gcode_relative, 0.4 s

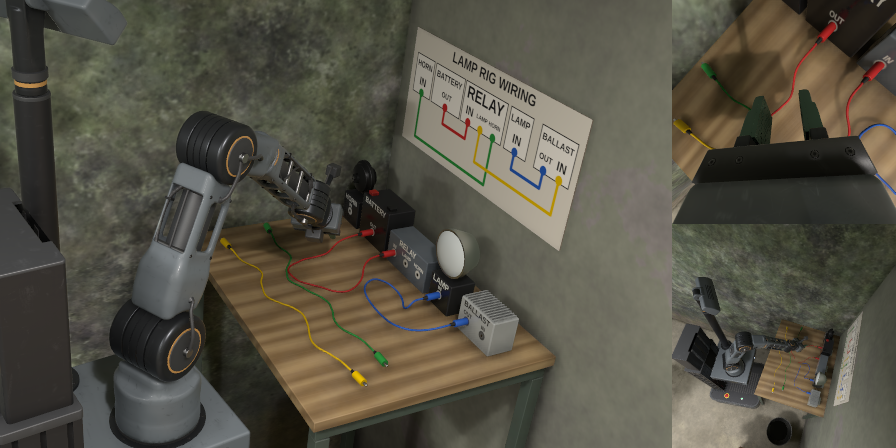R 544 238 92, 56 47 -68, 68 -73 6, 36. Base. Camera -417 -1026 951, 55 69 -47, 81 -57 10

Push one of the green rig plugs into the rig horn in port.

G91 G1 X-21.7 Y96.7 Z-10.3 A7.1 B-3.9 C20.0 S36.0
